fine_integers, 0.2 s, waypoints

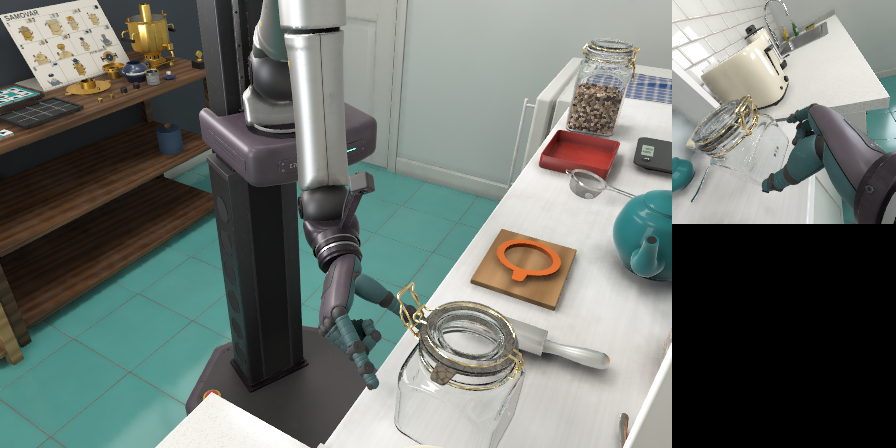R 579 -135 65, 83 31 -45, 35 -94 0, 70, tips 15 -11 123, 15 105 124, 6 44 74, -10 40 66, -21 39 59. Base. Camera 929 -455 543, -70 47 -54, 55 83 0
57861,-13502,6527,-24908,-4484,-15244,7042,1479,-1121,12291,1505,10489,12396,611,4352,7420,-994,4027,6626,-2147,3857,5912,0,0,0

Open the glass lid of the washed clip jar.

56475,-13785,9527,-26453,-4803,-13035,4676,1480,638,12481,1503,9101,12586,612,4353,7432,-1001,4028,6642,-2089,3860,5821,27,-83,-1
